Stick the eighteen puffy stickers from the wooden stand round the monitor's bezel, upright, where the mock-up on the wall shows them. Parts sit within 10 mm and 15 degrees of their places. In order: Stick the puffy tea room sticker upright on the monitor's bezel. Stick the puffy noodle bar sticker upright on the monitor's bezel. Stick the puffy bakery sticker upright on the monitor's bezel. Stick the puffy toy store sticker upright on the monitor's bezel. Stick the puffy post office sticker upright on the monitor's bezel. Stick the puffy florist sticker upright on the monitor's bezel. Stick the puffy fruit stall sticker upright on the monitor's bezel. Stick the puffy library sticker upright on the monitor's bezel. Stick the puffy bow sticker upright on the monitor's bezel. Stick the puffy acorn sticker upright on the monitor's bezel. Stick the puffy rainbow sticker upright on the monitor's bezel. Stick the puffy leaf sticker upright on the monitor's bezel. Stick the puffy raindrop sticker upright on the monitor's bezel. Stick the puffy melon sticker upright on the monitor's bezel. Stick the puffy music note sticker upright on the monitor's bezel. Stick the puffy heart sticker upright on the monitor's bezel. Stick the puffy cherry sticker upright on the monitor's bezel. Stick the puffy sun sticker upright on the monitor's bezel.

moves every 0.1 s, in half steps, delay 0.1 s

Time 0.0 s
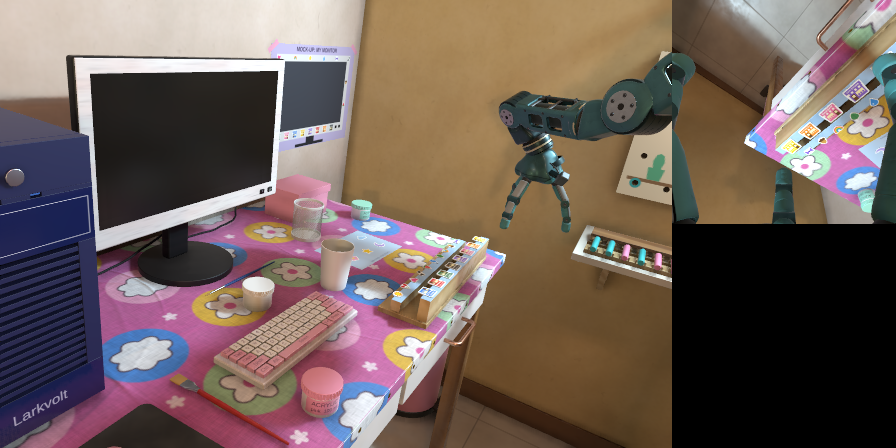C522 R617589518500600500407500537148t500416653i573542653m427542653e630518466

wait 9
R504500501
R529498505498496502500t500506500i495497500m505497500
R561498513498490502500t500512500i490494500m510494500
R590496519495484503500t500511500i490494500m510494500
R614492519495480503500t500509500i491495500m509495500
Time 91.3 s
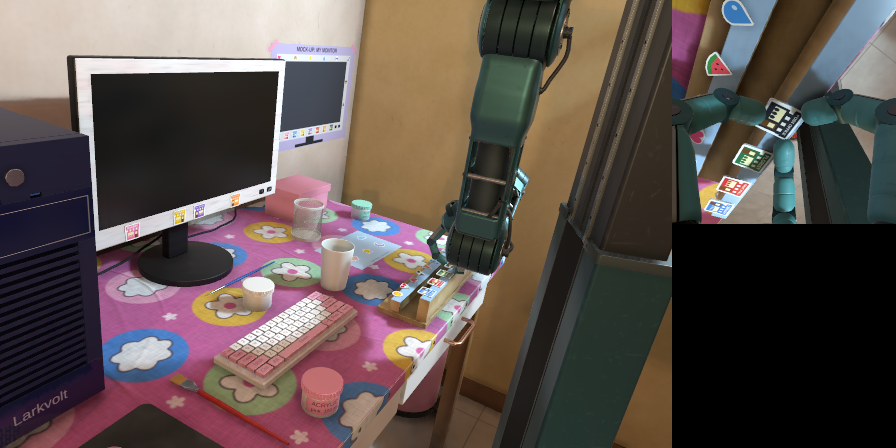C522 R581622511500600500586500449033t500474636i520512637m478513637e567579444

hold
hold
R500496500
R500488500502498500500
R496470501509492498500
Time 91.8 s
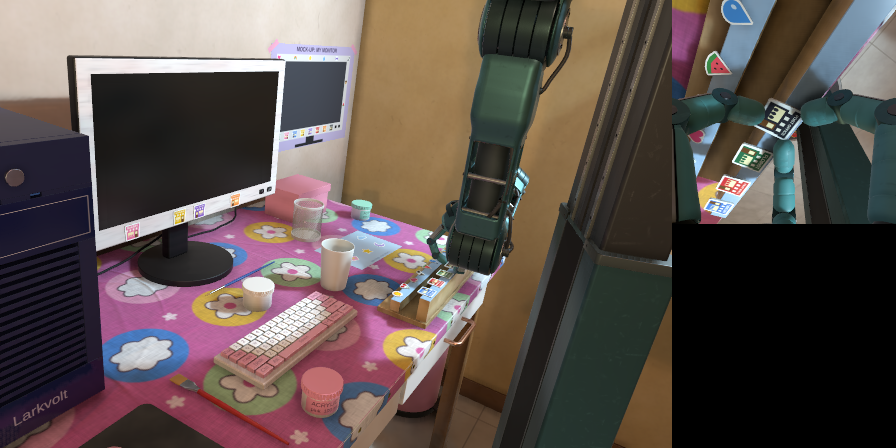C522 R581621511500600501586500449033t500474636i521512637m478513636e567579444

R487452504516482493500
R472442511525470486500
R454442518532462483500
R436454525535458484500
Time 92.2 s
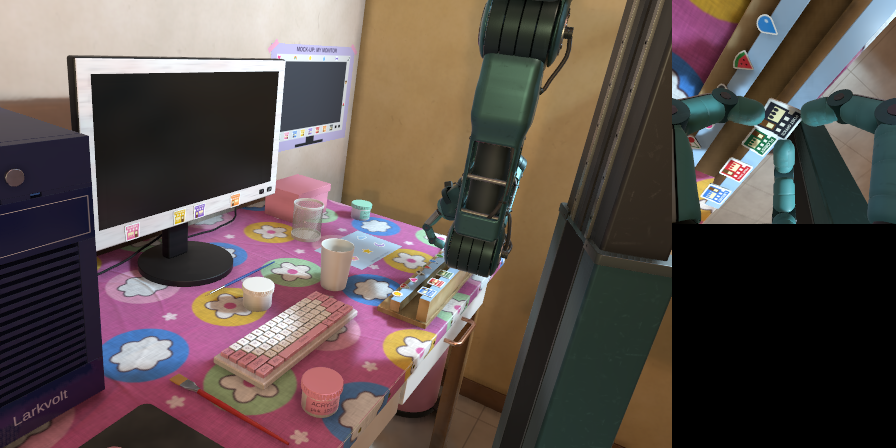C522 R575609514507598519595499468033t500474636i521512637m478513636e565579441

R423466532537454485500
R418474536539452485500
R416476535539452485500
R415480533537454485500
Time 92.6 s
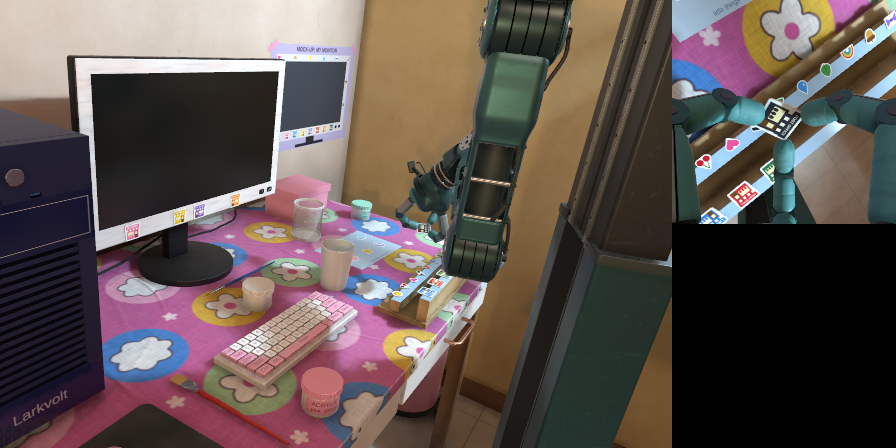C522 R558602522507587549600491501033t500474636i521512637m478513636e564580435

R415482533537454487500
R415484531539454487500t500501499
R413484529539454485500
R412484526540454483500
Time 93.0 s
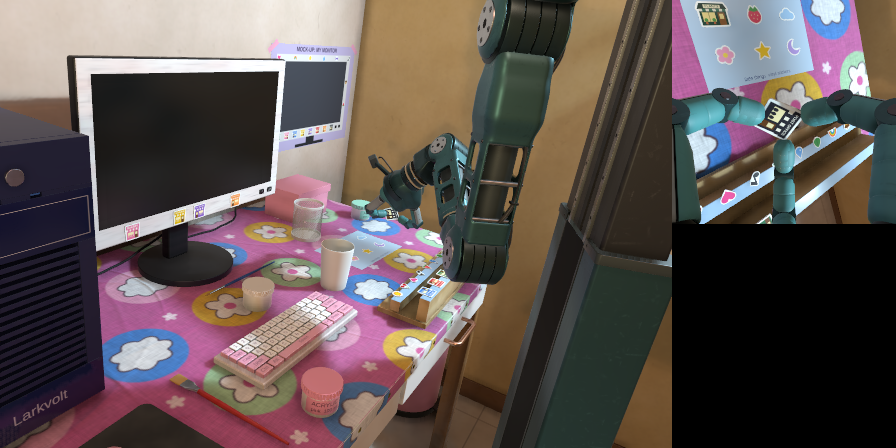C522 R538598530495569572592475530033t500474636i521512637m478513636e564579433

R412484524539454485500
R410486522541456485500
R411486520542458483500
R409486518542458481500
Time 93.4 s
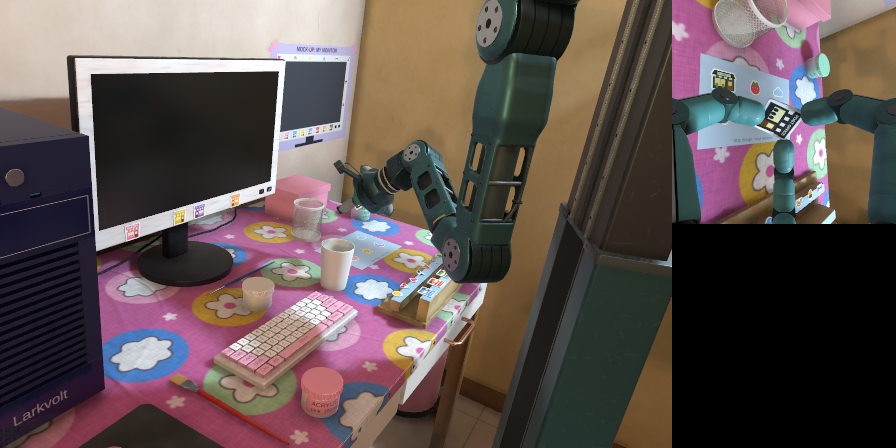C522 R518594535477546585574452546033t500474636i521512637m478513636e565579434

R410486516542458481500
R408486513542458481500
R408486513542458481500
R406490511542460479500
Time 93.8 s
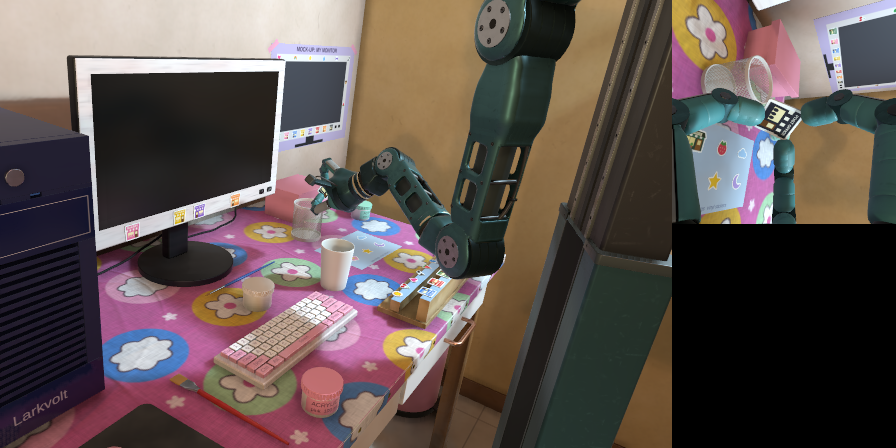C522 R497590539455523586550427546033t500474636i521512637m478513636e562579440

R409494507544460480500
R413500500545460478500
R418510495545462476500
R422520492543464475500
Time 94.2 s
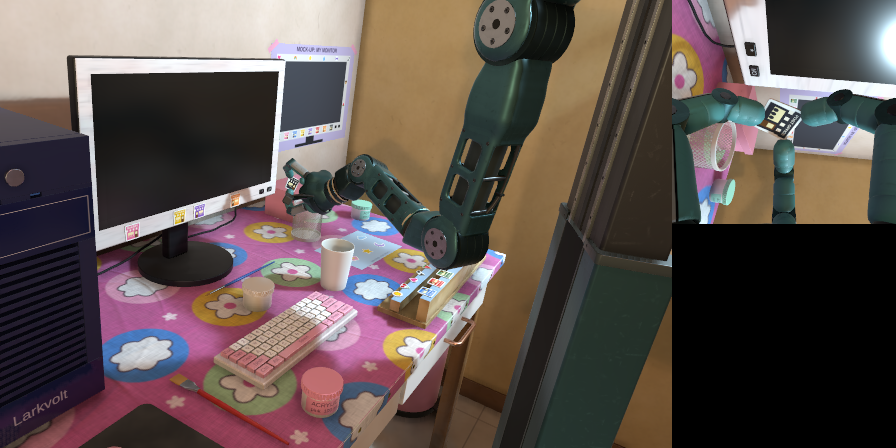C522 R478590539433505574525408529033t500474636i521512637m478513636e557579447

R430528493541466475500
R439530501535470478500
R448532507526476482500
R457528510519482485500
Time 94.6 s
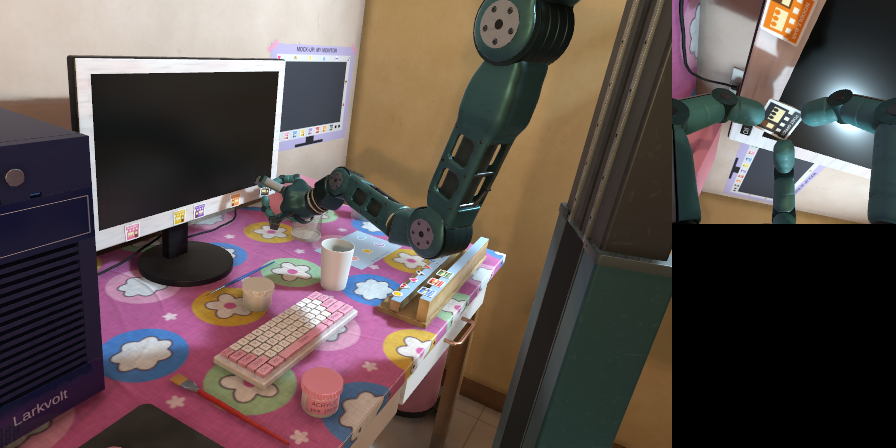C522 R463597538419500558505400507033t500474636i521512637m478513636e551577454

R470522511514486490500i498499499m503499499
R483512505507492495500
R496504501
R500500500500500498500
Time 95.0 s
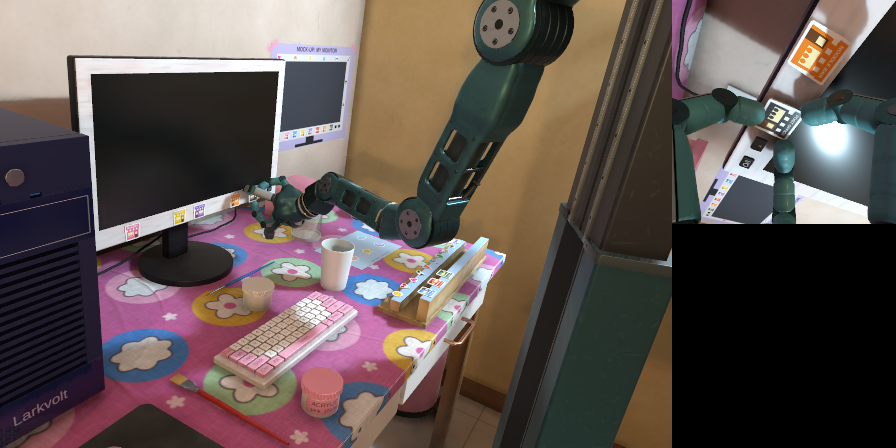C522 R459600540415500553500400500033t500474636i521512637m478513636e548576457

hold
hold
R495500503
R493500505
